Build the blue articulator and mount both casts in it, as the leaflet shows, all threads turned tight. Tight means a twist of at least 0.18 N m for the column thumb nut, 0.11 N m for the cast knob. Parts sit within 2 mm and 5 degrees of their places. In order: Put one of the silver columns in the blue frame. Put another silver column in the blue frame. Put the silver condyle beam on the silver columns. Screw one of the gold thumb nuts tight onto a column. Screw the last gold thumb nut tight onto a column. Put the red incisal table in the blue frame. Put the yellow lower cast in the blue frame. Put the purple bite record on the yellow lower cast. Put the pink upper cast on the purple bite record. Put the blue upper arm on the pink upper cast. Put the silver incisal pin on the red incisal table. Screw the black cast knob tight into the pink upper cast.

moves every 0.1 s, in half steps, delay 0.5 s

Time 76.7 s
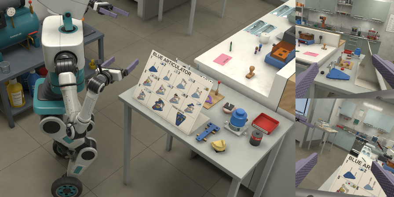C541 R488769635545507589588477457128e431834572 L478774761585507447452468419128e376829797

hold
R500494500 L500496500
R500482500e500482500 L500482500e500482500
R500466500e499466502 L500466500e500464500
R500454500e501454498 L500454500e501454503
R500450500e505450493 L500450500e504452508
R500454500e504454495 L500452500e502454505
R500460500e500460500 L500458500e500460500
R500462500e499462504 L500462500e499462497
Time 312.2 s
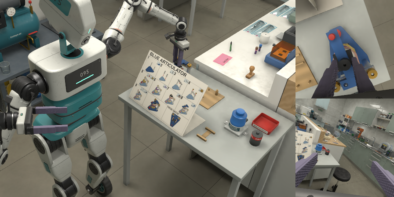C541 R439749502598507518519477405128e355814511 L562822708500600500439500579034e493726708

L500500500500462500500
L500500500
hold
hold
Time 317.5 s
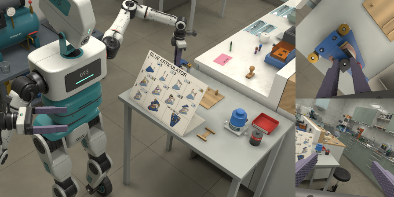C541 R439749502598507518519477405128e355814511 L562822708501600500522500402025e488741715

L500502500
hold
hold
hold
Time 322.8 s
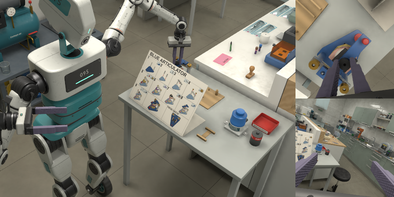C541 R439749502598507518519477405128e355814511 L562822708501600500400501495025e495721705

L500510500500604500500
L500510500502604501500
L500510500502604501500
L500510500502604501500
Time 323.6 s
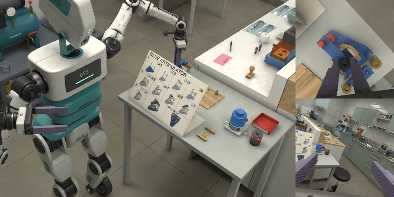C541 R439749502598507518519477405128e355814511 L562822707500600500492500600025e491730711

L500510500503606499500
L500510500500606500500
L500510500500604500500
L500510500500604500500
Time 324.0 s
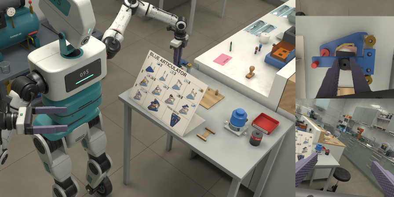C541 R439749502598507518519477405128e355814511 L562822708500600500557500582025e490734712

L500510500501604498500
L500510500501604498500
L500510500500604500500
L500510500500606500500
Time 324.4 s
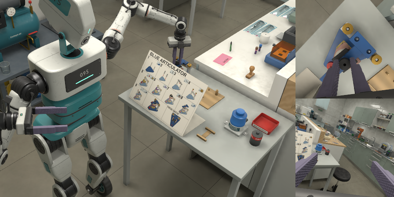C541 R439749502598507518519477405128e355814511 L562822708500600500600500508025e489737713

L500510500500598500500
L500510500500562500500
hold
L500506500
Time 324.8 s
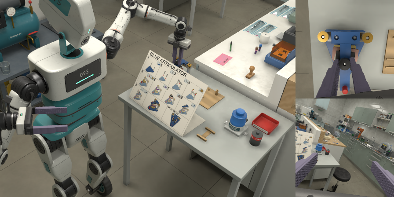C541 R439749502598507518519477405128e355814511 L562822708501600500577500436025e489739714

L500502500
hold
hold
hold
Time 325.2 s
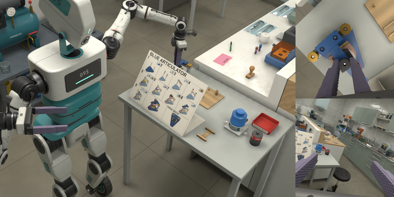C541 R439749502598507518519477405128e355814511 L562822708500600500523500403025e489741715

L500502500500500500510
L500502500500500500509
hold
hold
L500500500500478500500
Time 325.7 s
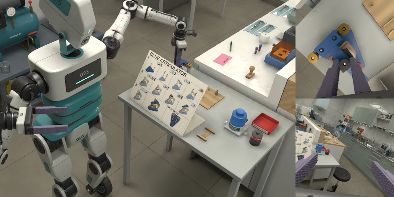C541 R439749502598507518519477405128e355814511 L562822708500600500522500402025e489741715

L500500500500436500500
L500500500501406498500
L500500500501398498500
L500500500498398499500
L500500500498398499500
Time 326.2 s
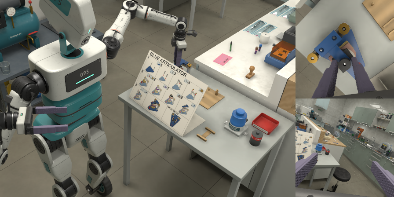C541 R439749502598507518519477405128e355814511 L562822708500600500522500402034e489741715

L500498500500396500500
L500498500500396500500
L500500500498398499500
L500502500498398499500
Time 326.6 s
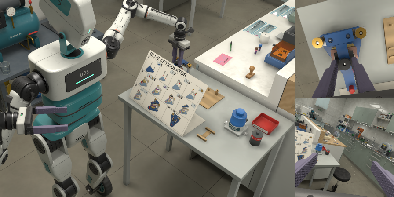C541 R439749502598507518519477405128e355814511 L562822707501600501573500432034e489739714

L500500500500396500500
L500500500499396502500
L500500500498398499500
L500500500498398499500
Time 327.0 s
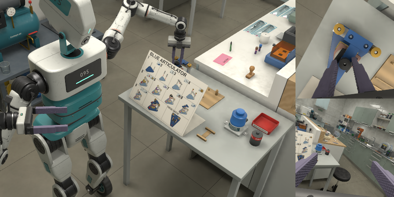C541 R439749502598507518519477405128e355814511 L562822707501600500600499504034e489736713

L500500500500398500500
L500500500500398500500
L500500500500396500500
L500498500498396499500
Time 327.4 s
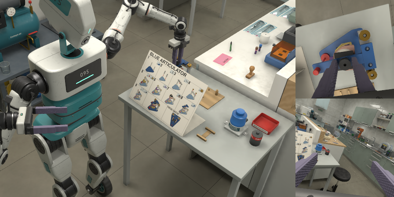C541 R439749502598507518519477405128e355814511 L562822708500600500575499566034e490733712

L500500500498398499500
L500500500498398499500
L500500500498398499500
L500500500500396500500
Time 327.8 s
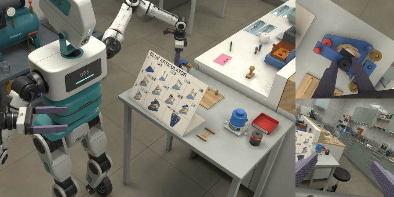C541 R439749502598507518519477405128e355814511 L562822708501600500498500600034e491729710

L500500500499396502500
L501500498498398499500
L500498500498422499500
L500498500500462500500
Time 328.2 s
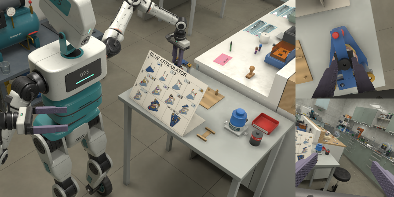C541 R439749502598507518519477405128e355814511 L562822708501600500428500570034e492725708

hold
hold
hold
L500500500500500500466
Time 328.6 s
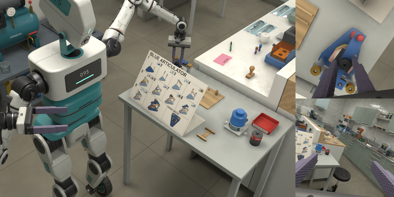C541 R439749502598507518519477405128e355814511 L562822707500600500400500499034e495721705

hold
hold
hold
hold
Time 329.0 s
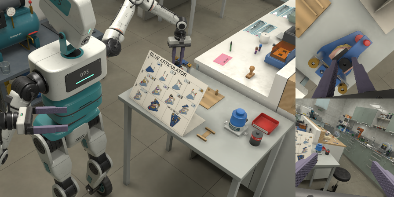C541 R439749502598507518519477405128e355814511 L562822707500600500402500482034e495720704

hold
hold
hold
L500498500500494500500
L500498500500482500500
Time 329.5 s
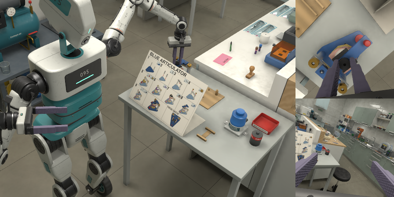C541 R439749502598507518519477405128e355814511 L562822707500600500402500482025e495720704

L500498500500480500500
L500498500500488500500
L500502500
L500510500
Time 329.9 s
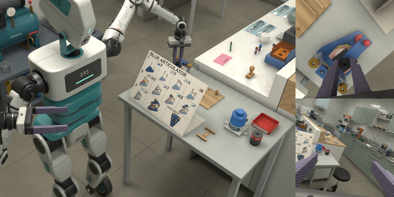C541 R439749502598507518519477405128e355814511 L562822707500600500402500482025e495720704

L500512500
hold
L500512500500524500500
L500514500500564500500
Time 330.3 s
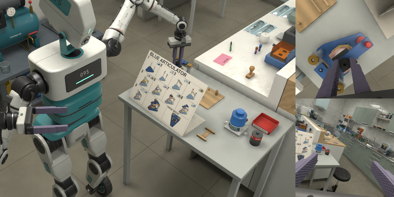C541 R439749502598507518519477405128e355814511 L562822707500600500404500471025e496719703

L500514500500592500500
L499514502500602500500
L500514500500604500500
L500514500502602501500
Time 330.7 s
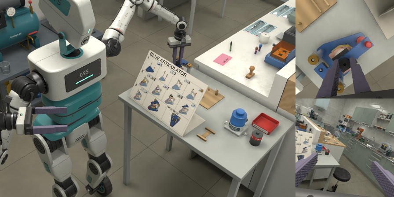C541 R439749502598507518519477405128e355814511 L562822707500600500404500473025e496719703

L500514500502602501500
L500514500500604500500
L500514500500604500500
L500514500502604501500
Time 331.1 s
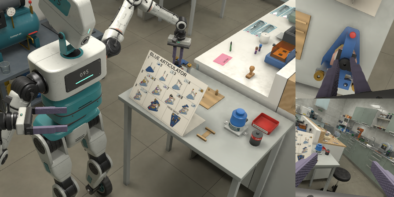C541 R438749502598507518519477405128e355814511 L562822707500600500408500538025e494723707

L500514500502602501500
L500514500502602501500
L500514500502604501500
L500514500500604500500
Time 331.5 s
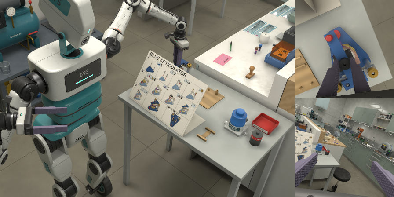C541 R438749502598507518519477405128e355814511 L562822707500600500460501592025e492728709

L500514500500604500500
L500514500502604501500
L500514500502602501500
L500514500500602500500
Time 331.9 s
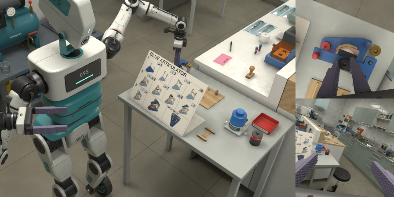C541 R438749502598507518519477405128e355814511 L562822707500600500534500594025e491732711

L500514500501604498500
L500514500503604499500
L500514500502580501500
L500514500500540500500
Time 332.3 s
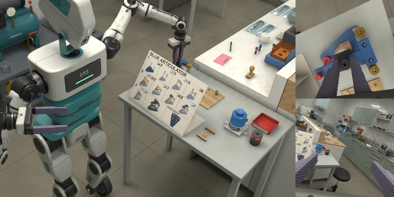C541 R438749502598507518519477405128e355814511 L562822707500600500585500552025e490735713

L500512500
L500506500
L500504500
hold
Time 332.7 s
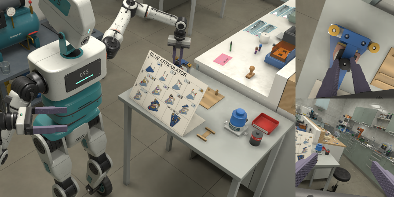C541 R438749502598507518519477405128e355814511 L562822707501600500596499472025e489738714

hold
L500502500
hold
hold
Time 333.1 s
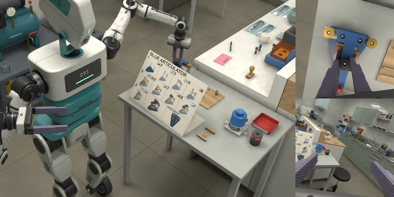C541 R439749502598507518519477405128e355814511 L562822708501600500593499464025e489738714

L499500502502504501500
hold
L500502500
hold
L500504500
hold
L500504500500500500500
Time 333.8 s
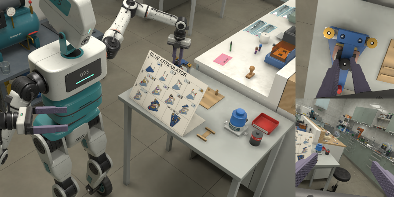C541 R439749502598507518519477405128e355814511 L562822708500600500592500462025e489738714

hold
hold
L500504500500500500515
hold
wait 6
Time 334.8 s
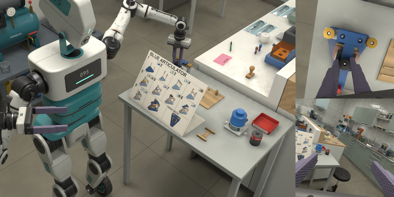C541 R439749502598507518519477405128e355814511 L562822708500600500592500462025e489738714

L500480500
L503458497500502500500
L512446479501508496500
L526446458502516494500
L539454439503524492500
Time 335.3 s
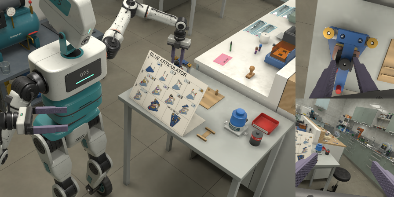C541 R439749502598507518519477405128e355814511 L562822708500600500592500462040e489738714

L545462427503528491500
L549470422504530489500
L550476420504530489500
L550480420506530489500
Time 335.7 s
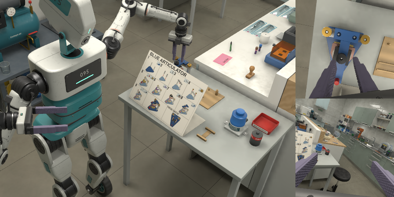C541 R439749502598507518519477405128e355814511 L564813705502600501591498458040e488737714

L549486422506530489500
L544496429506528489500
L539506439505524491500
L527518459505516493500
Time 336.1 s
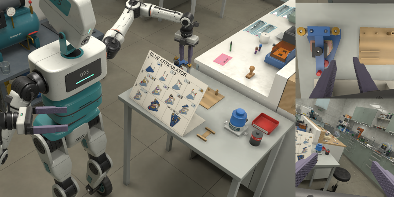C541 R439749502598507518519477405128e355814511 L574805689510599502579493439040e495737712

L514524478501508496500
L505516491
hold
L500502500500500500500
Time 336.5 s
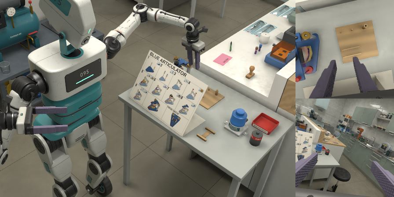C541 R439749502598507518519477405128e355814511 L584803672518598504564492423040e506741708

hold
hold
hold
hold
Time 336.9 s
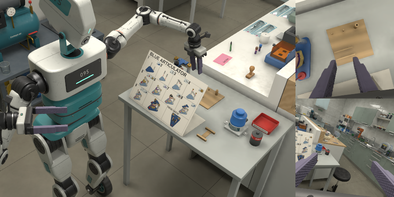C541 R439749502598507518519477405128e355814511 L587807668520598504559491420040e510744706

hold
hold
hold
hold
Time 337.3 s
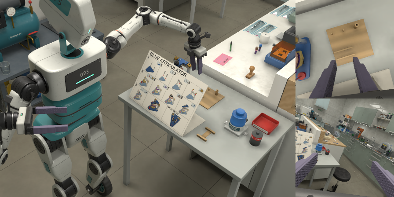C541 R439749502598507518519477405128e355814511 L587807668520598504559491420040e510744705

hold
hold
hold
hold
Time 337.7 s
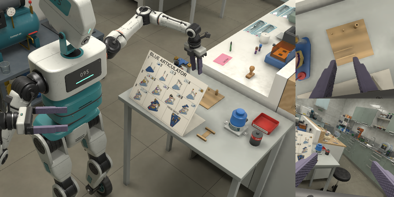C541 R439749502598507518519477405128e355814511 L587807668520598504559491420040e510744705

done
